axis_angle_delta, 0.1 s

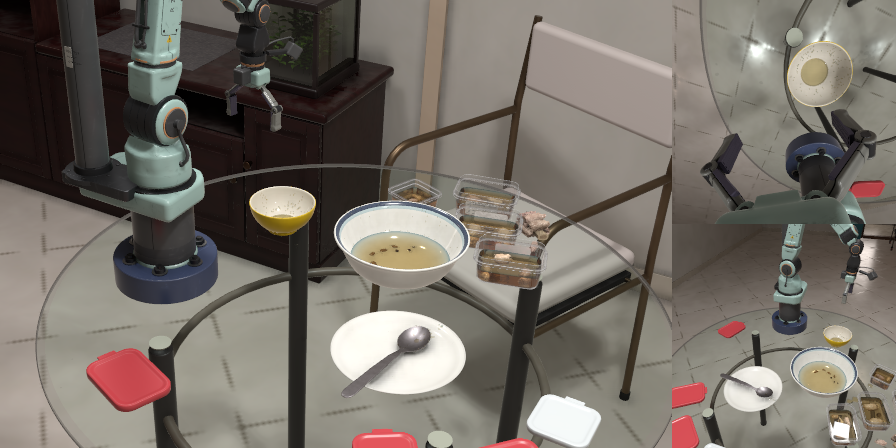R 246 -16 940, -1 0 -100, -18 -98 0, 92. Camera -1059 -863 1641, 77 40 -50, 47 -88 3

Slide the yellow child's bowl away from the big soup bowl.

done
